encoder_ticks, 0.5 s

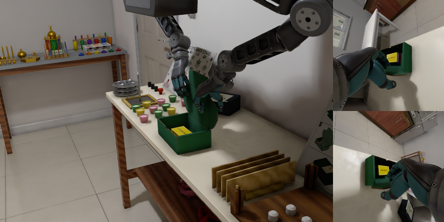R joints 54 56 -126 132 33 -28 -52, 132 -96 965, 33 22 -92, -73 68 -9, 52, tips 15 13 124, 21 80 125, 4 80 125, -13 81 122. L joints 56 66 -124 131 57 -26 -85, 150 145 964, 32 -25 -91, 78 61 11, 52, tips 15 -13 125, 21 -80 125, 4 -81 126, -13 -81 122. Torso joints 593. Base. Camera -487 -1182 1427, 35 87 -35, 92 -40 -5
2664,2687,615,3552,2429,1735,1452,52,15,13,124,21,80,125,4,80,125,-13,81,122,2680,2797,637,3539,2702,1749,1082,52,15,-13,125,21,-80,125,4,-81,126,-13,-81,122,593,0,0,2048

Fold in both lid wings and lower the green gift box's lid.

2408,2736,808,3574,2156,1681,1741,52,15,13,124,21,79,125,4,80,125,-13,81,122,2454,2837,804,3567,2374,1772,1474,52,14,-13,125,21,-81,125,4,-81,126,-13,-81,122,593,0,0,2048
